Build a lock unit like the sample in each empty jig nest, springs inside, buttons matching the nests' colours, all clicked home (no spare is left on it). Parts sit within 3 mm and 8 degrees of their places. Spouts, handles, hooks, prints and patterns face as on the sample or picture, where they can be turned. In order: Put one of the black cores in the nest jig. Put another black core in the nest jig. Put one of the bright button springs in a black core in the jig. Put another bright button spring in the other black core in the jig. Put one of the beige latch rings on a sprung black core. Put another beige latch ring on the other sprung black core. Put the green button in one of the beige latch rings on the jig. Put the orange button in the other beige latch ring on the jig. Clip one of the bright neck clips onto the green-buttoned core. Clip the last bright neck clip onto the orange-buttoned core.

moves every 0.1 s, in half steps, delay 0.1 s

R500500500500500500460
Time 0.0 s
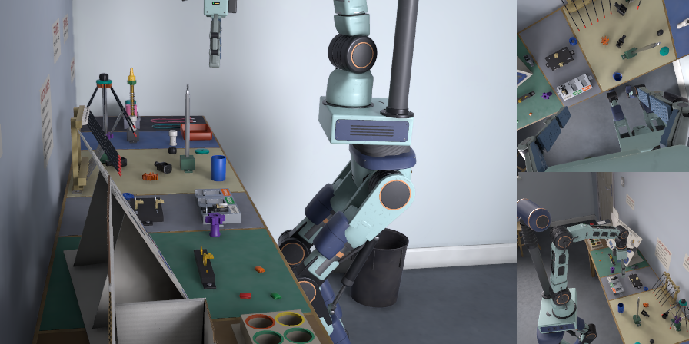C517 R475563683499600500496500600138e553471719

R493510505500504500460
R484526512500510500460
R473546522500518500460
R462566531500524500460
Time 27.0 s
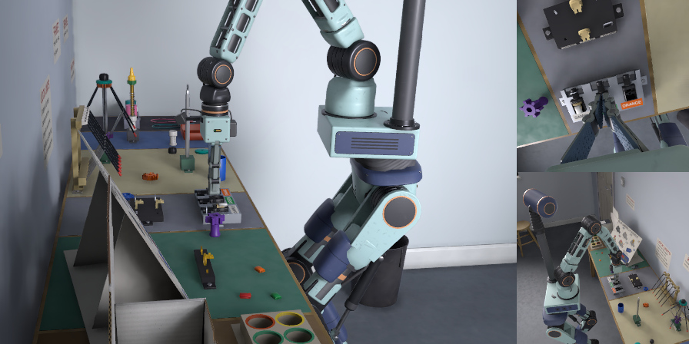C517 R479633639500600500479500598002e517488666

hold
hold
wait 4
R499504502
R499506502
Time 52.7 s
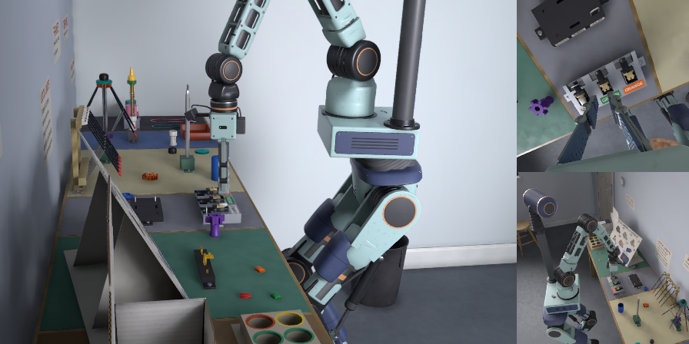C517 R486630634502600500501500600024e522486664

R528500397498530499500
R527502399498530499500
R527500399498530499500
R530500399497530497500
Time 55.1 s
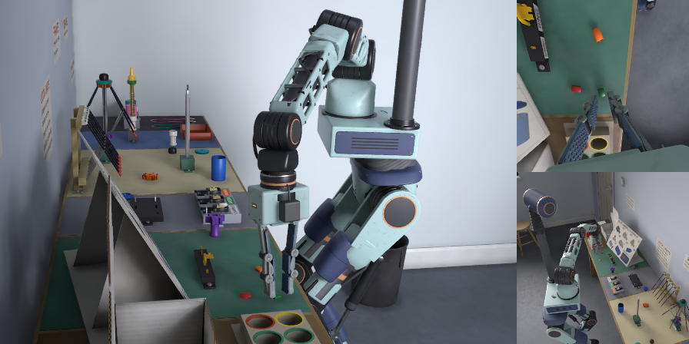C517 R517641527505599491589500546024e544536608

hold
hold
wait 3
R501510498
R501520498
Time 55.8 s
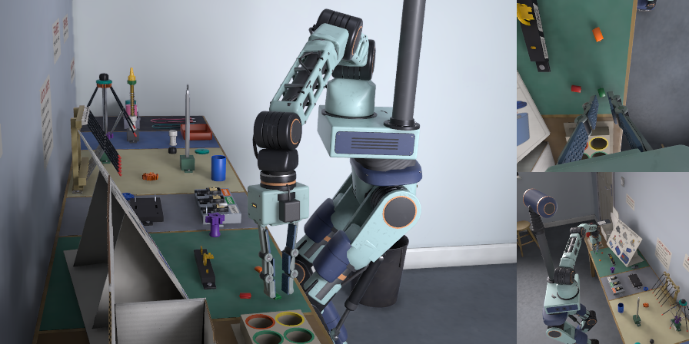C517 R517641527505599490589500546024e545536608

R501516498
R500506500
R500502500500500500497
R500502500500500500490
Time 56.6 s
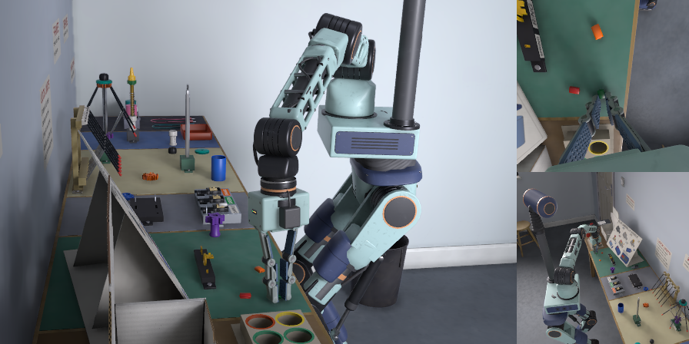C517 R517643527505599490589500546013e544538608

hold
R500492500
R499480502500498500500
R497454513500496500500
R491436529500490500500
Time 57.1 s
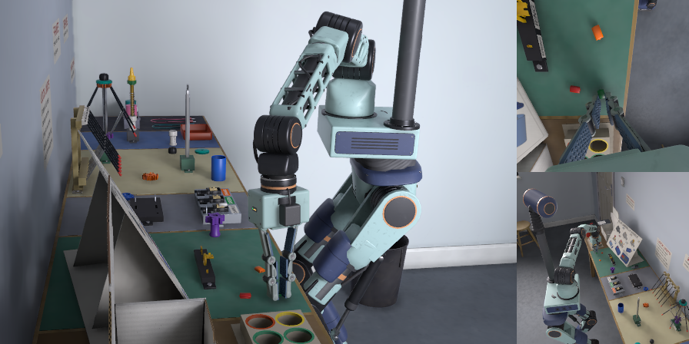C517 R517641527505599490589500546012e544537608

R483444559500480500500
R475470587501472498500
R471488597503470500500
R470494601503468500500
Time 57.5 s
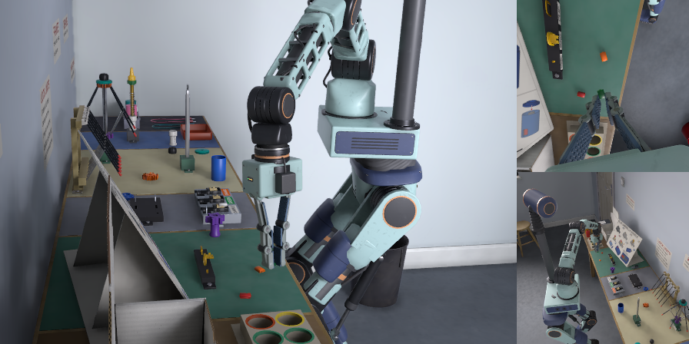C517 R513631539506599490581501558012e543519615

R473500601503466500500
R470500601501468498500
R470498601501468498500
R472498603503466500500
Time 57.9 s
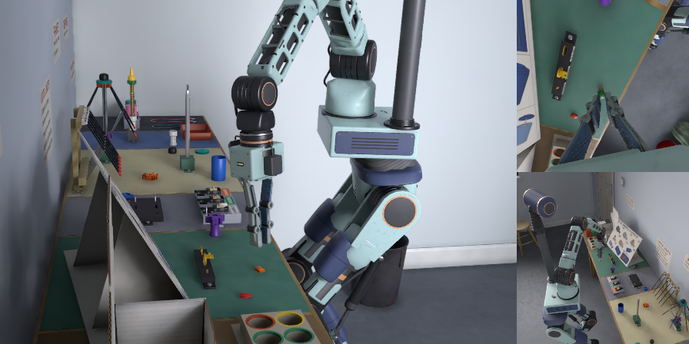C517 R507630561508599492564501577012e537506626

R472500603503466500500
R473500598501468498500
R472498600501468498500
R473498601502468501500
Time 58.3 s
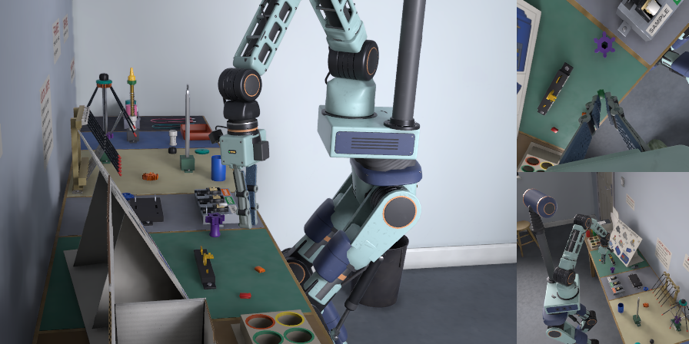C517 R500630584510599495543501590012e530497638

R472498603502466501500
R472498600501466498500
R472498600501468498500
R472500600501468498500
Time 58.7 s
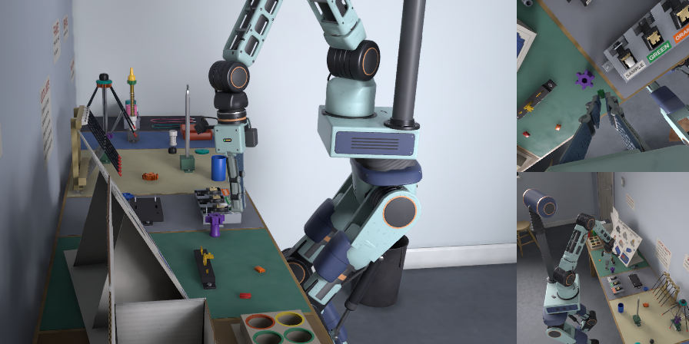C517 R494629606510599497518501598012e525491649

R472498600500466500500
R472500600502466501500
R475502590502470501500
R478508577503476500500
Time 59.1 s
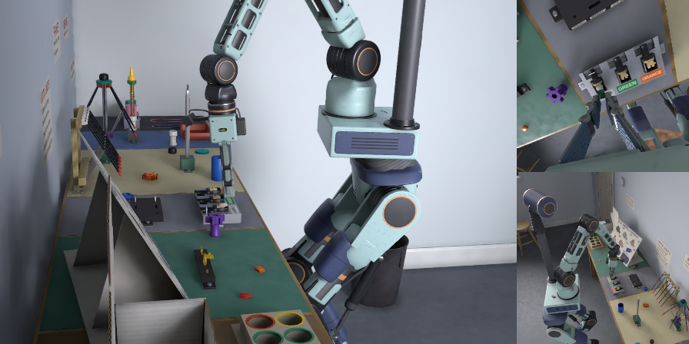C517 R488629628510599499493501600012e521488661

R485514551501484498500
R492518528500490500500
R496514510
R500508503
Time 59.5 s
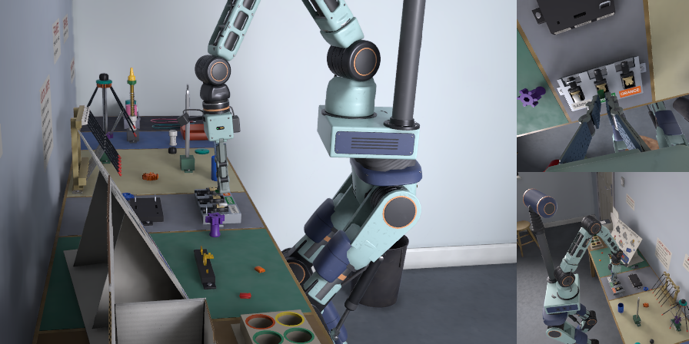C517 R484632640510599501480501598012e517488667

hold
hold
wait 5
R500504500
R500510500
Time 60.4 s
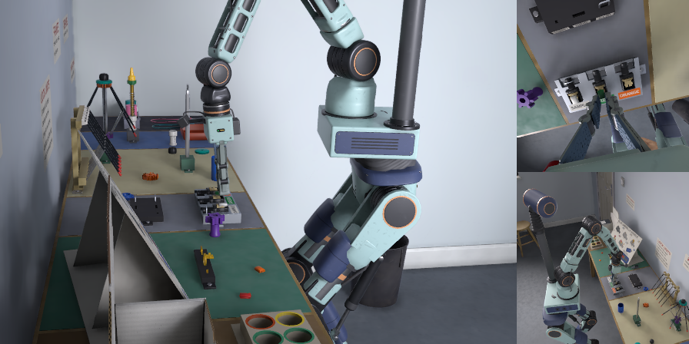C517 R484633641510599501479501598012e516489666

R500514500501502498500
R500514500
R500516500
R500520500
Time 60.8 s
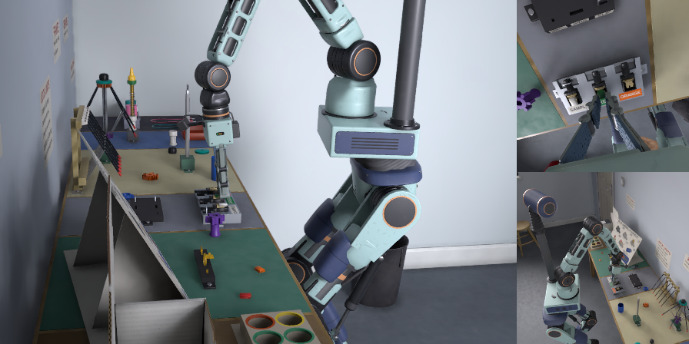C517 R484635641511599502480500598012e515490665

R500520500
hold
hold
R500510500500500500510
R500502500500500500506
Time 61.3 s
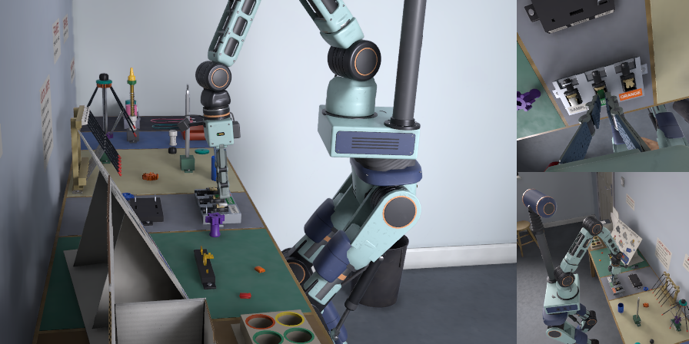C517 R485635640510599502480500598012e515490665

hold
hold
R500500500
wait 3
R500488500
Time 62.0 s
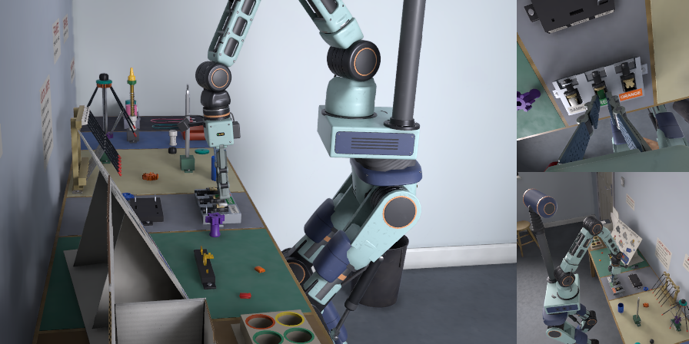C517 R485635640510599502480500598018e515490665

R502478494500502500500
R510478464500512500500
R519484429500526503504
R526492406500536503500
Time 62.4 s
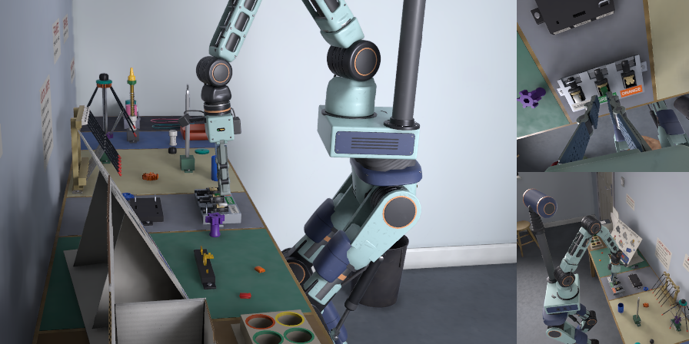C517 R485631637510599501484501599019e518488665

R531496397500538503500
R531500394502540504500
R531500394500540506500
R531500394499540504500
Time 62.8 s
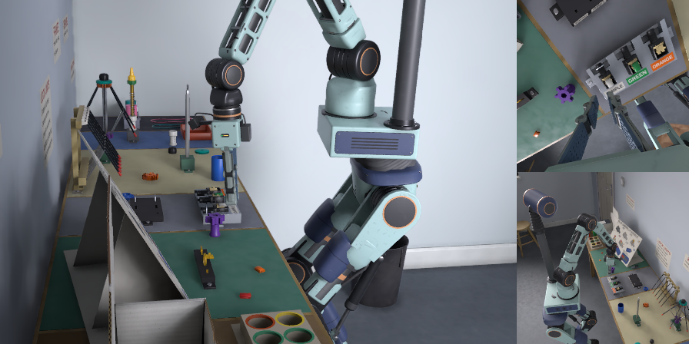C517 R492630615508600500513499599023e525490652

R530500396500540503500
R529500393500540503500
R529500393499542504500
R530500396502540504500
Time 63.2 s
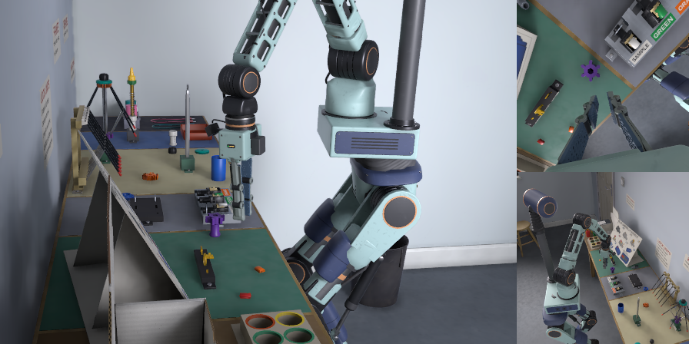C517 R499630592505600499542499591023e533495639

R531500394502540504500
R531502394500540503500
R530506399500538503500
R525524413500532503500
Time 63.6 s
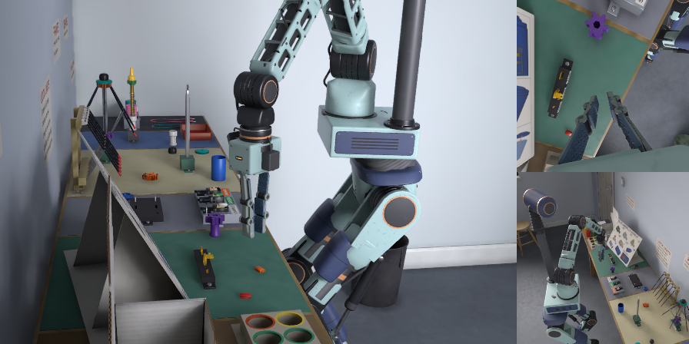C517 R506630568502600499568499573023e541504626

R521542433500526503500
R510544464499516502500
R503536487
R498522499
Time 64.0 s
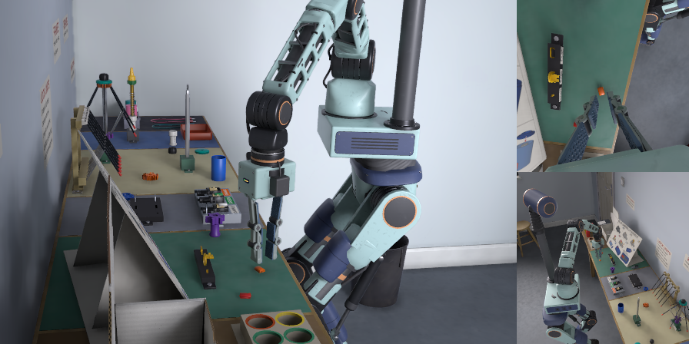C517 R510638554501600501581499558023e546517616

hold
R500502500
R499500502500500500500
hold
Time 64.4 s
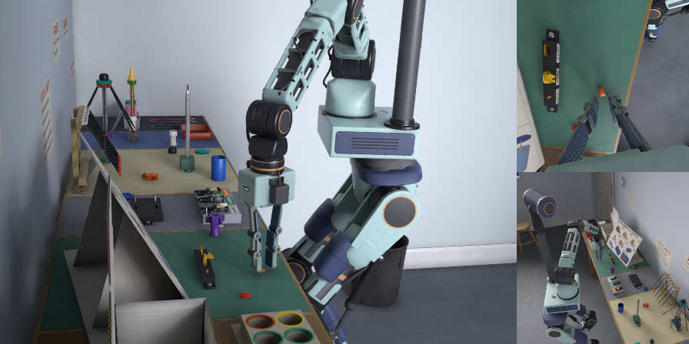C517 R510641554501600500581500558023e545518615

hold
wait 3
R501512498
R501522498
R500516500
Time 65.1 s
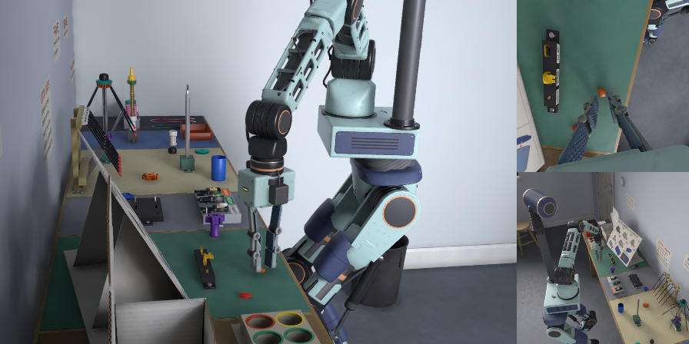C517 R510641554501600500581500558023e545519615

R500504500
hold
R500502500500500500484
hold
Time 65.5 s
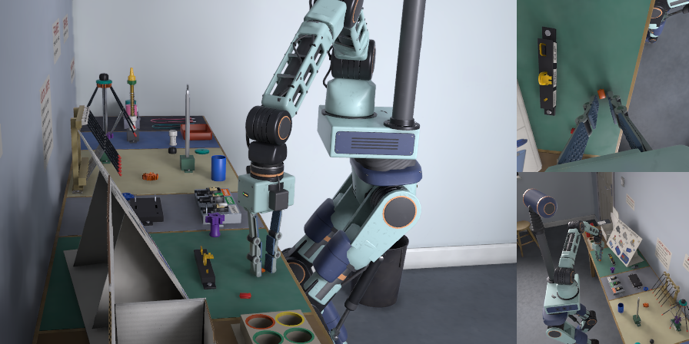C517 R510643554501600500581500558023e545520614

hold
hold
hold
hold
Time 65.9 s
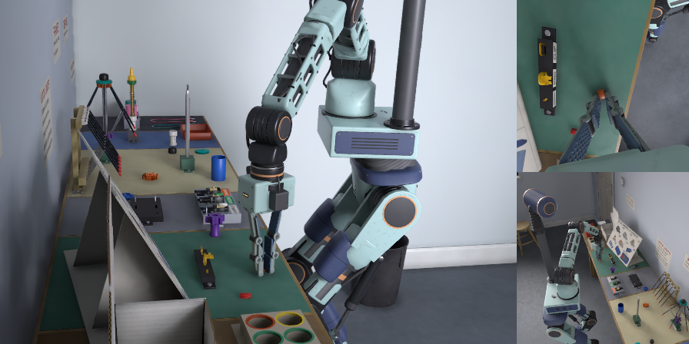C517 R510644554501600500581500558013e545520614

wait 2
R500492500
R500480503
R497454513500496500500
R492436528500490500500
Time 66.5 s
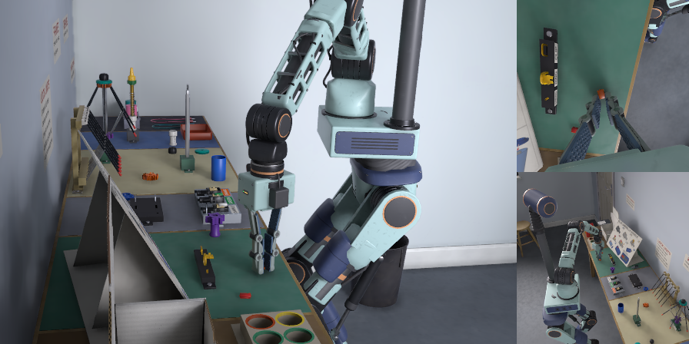C517 R510642554501600500581500558012e545518615

R483444557500482500500
R476470585503474500500
R473488598501468498500
R473494601501468498500
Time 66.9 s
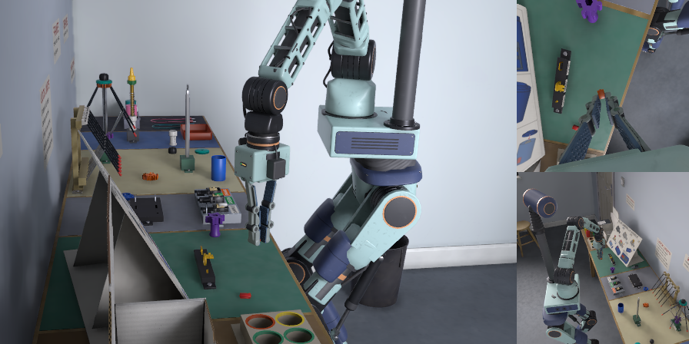C517 R507631566500600499573500569012e544505624

R473498601503468500500
R473498601503468500500
R473500598501468498500
R472500600500468500500
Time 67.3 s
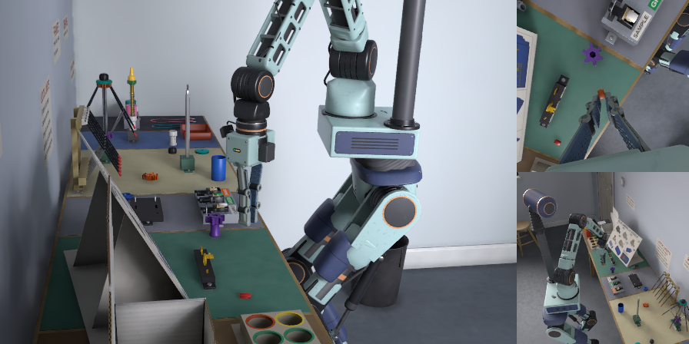C517 R501630588500600500553500585012e538495635

R473498601500468500500
R473498601503466500500
R473498601503466500500
R472498600500468500500
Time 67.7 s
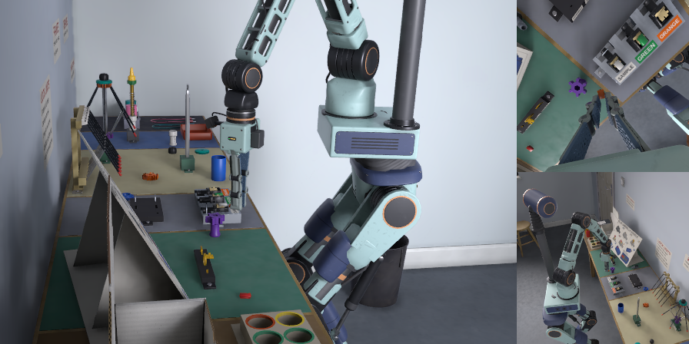C517 R494630610500600499530500595012e532489648

R473498601500468500500
R473500598503468500500
R473500598503468500500
R474500600501468498500
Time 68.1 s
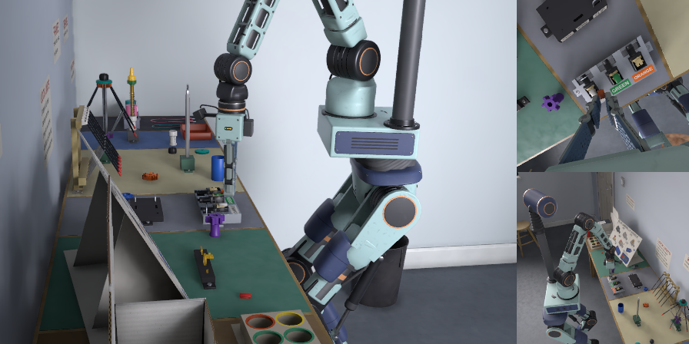C517 R488629632500600500506500600012e526485661

R475502590500470500500
R478508577500474500500
R486514549501484498500
R492518528503492500500
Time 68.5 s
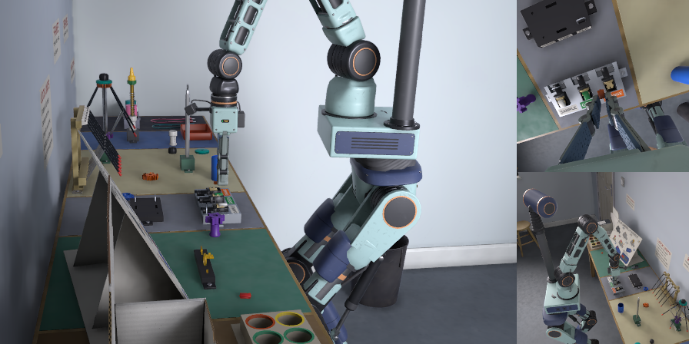C517 R483630652500600499483501599012e521483673

R496514510502496501500
R500508503
R500502500
hold
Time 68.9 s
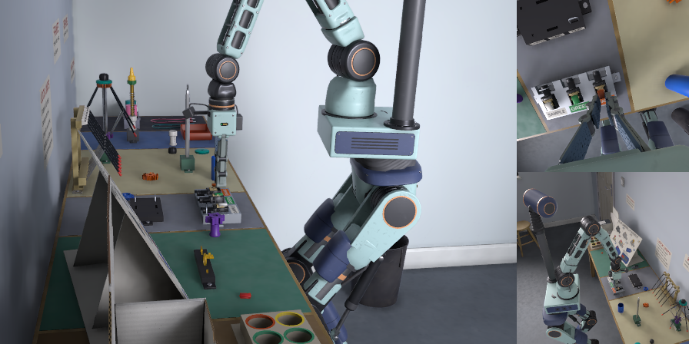C517 R482633656500600500479500598012e518485674

hold
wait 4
R500506500
R500512500
R500514500
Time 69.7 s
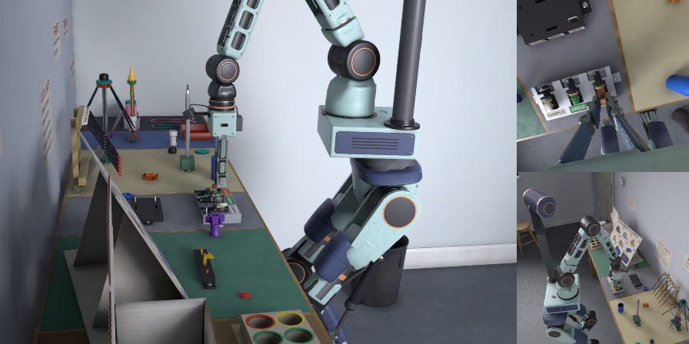C517 R482634656500600500479500598012e518485673

R500514500
R500516500
R500520500
R500520500
